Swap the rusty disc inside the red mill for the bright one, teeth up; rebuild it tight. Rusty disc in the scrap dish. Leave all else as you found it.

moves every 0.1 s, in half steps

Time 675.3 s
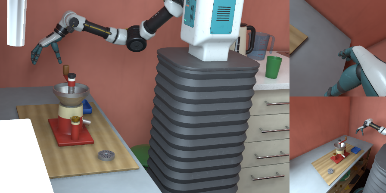C520 R400642739500600500406500465096t515488623i521606624m504606625r487607622l472604602e500609754

R502496499
Rm500498500
Ri498500500m500481499r500489501l500498501
Ri496500500m500456485r500458494l502476507
Ri495500500m502445462r502437467l506446496
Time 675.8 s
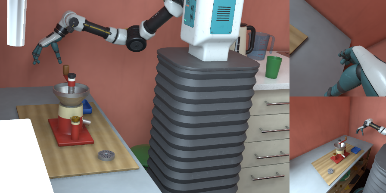C520 R400642739500600500406500465086t515488623i518605624m504573618r487578620l473590608e500609754

Rm502458456r503449447l507439468
Ri498500500m502482468r502476456l505461455
Rr501496479l501489465
Rm500499494l500501483
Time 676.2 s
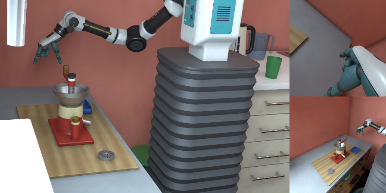C520 R400642739500600500406500465072t515488623i516605624m506544578r490539571l478539564e500609754

Rm500500496r500500498
R501486493497500499500r500501496l501500497
R501470487493502499500
R496442476485506496500r500500498
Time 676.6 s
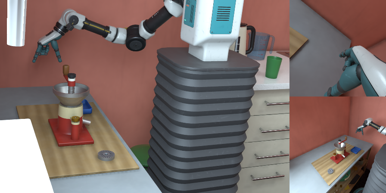C520 R399638737501600497406500466072t515488623i516605624m506544575r490540567l479539560e499609754

R493416464477508492500r500500499
R491398454473510492500
R489392450470510491500
R489394450470510491500
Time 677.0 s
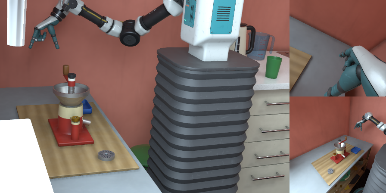C520 R397619728506597478404500473072t515488623i516605624m506544575r490540566l479539560e493603753

R492402456473508492500
R495422463478506494500
R498446475486504497500
R500468485491504499500
